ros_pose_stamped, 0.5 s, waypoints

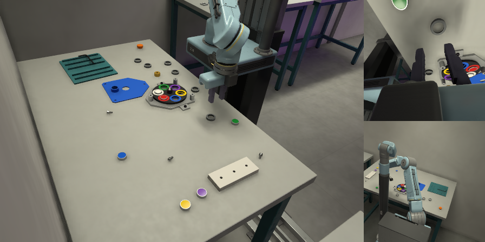R 421 463 77, 0 0 -100, 100 0 0, 30. Base. Camera 923 1001 543, -44 -65 -62, -85 52 6
pose: {position: {x: 0.4207, y: 0.4631, z: 0.0768}, orientation: {x: 0.707, y: 0.707, z: -0.001, w: 0.000}}
gripper: {position: 0.0302}
base: {forward: 0.0000, left: 0.0000, turn_left: 0.000}

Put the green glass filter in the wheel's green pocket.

pose: {position: {x: 0.3827, y: 0.5237, z: 0.0428}, orientation: {x: 0.707, y: 0.707, z: -0.003, w: -0.004}}
